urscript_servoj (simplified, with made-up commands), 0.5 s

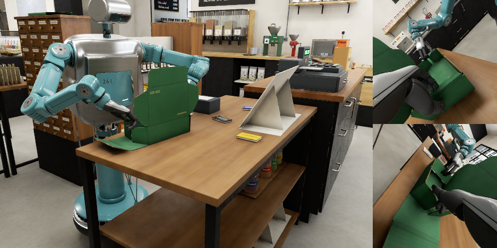R joints 48 34 -29 102 -109 81 133, 523 -164 48, 20 2 -98, 15 99 5, 0, tips 65 95 79, 22 70 99, 5 72 105. L joints 82 48 -79 100 101 -53 -36, 500 120 65, 2 -10 -100, -18 98 -10, 35, tips 15 -23 124, 21 -71 125, 4 -74 124. Torso joints 243. Base. Camera 1520 -668 425, -73 61 -30, 64 77 0
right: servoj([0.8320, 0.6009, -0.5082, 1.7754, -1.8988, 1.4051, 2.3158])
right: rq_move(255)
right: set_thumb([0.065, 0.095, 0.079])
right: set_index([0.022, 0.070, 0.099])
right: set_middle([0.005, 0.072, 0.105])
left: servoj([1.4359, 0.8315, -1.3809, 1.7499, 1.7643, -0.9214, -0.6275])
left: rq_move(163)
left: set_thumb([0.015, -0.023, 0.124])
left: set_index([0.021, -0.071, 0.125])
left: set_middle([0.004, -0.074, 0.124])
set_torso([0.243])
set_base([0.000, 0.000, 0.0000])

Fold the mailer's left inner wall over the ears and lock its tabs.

right: servoj([0.8396, 0.5886, -0.5437, 1.7456, -1.9307, 1.4233, 2.3175])
right: set_thumb([0.064, 0.095, 0.079])
right: set_index([0.023, 0.070, 0.100])
right: set_middle([0.005, 0.077, 0.111])
left: servoj([1.5525, 0.6625, -1.5111, 1.6651, 1.5771, -1.1339, -0.4196])
left: rq_move(183)
left: set_thumb([0.015, -0.025, 0.123])
left: set_index([0.021, -0.065, 0.124])
left: set_middle([0.004, -0.068, 0.124])
set_torso([0.242])
set_base([0.000, 0.000, -0.0001])
